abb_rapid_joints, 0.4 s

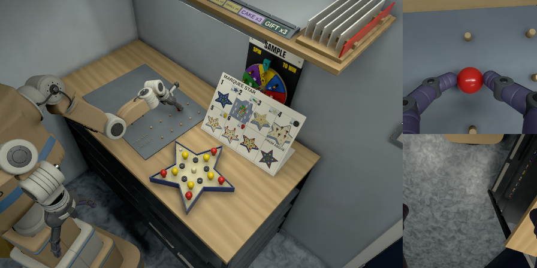R joints 128 -8 -99 79 -84 40 86, 347 -21 364, 0 0 -100, 0 100 0, 126, tips 0 -74 146, 0 74 147. L joints 23 18 73 76 25 -65 53, 234 776 43, 22 50 -84, 92 -40 0, 26, tips 0 22 146, 0 -21 147. Torso joints 626. Base. Camera 777 -189 1158, -25 58 -77, 91 41 1
T_ROB_R: MoveAbsJ [128.5,-7.6,-99.0,78.8,-83.9,39.8,85.6], vmax, fine, tool0;
T_ROB_R: g_MoveTo 126.1;
T_ROB_R: Set_thumb [0.0,-74.4,146.1];
T_ROB_R: Set_index [0.0,73.6,146.7];
T_ROB_L: MoveAbsJ [23.2,17.9,72.6,76.3,24.9,-64.5,53.1], vmax, fine, tool0;
T_ROB_L: g_MoveTo 26.2;
T_ROB_L: Set_thumb [0.0,21.7,146.0];
T_ROB_L: Set_index [0.0,-21.2,146.9];
Set_torso [625.6];
Set_base [0.0,0.0,0.0];

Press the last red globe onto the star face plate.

T_ROB_L: MoveAbsJ [22.9,17.8,71.7,77.4,25.9,-65.6,53.1], vmax, fine, tool0;
T_ROB_L: g_MoveTo 7.7;
T_ROB_L: Set_thumb [0.0,9.9,141.8];
T_ROB_L: Set_index [0.0,-2.6,139.9];
Set_base [0.1,0.0,0.0];
